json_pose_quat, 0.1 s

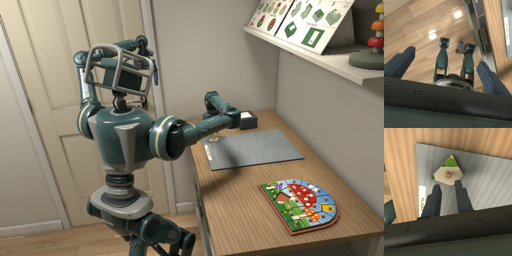R 552 -141 73, 0 -1 -100, 87 -50 0, 25. L 386 158 388, 0 0 -100, 0 -100 0, 110. Base. Camera -760 -851 834, 75 49 -44, 52 -85 -7
{"right": {"position": [0.552, -0.141, 0.073], "rotation": [0.002, 0.865, 0.502, -0.003], "gripper": 0.025}, "left": {"position": [0.386, 0.158, 0.388], "rotation": [0.000, 1.000, 0.001, 0.000], "gripper": 0.110}, "base": [0.000, 0.000, 0.000]}

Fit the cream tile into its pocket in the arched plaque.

{"right": {"position": [0.556, -0.134, 0.070], "rotation": [0.003, 0.865, 0.502, 0.000]}, "left": {"position": [0.385, 0.158, 0.389]}}
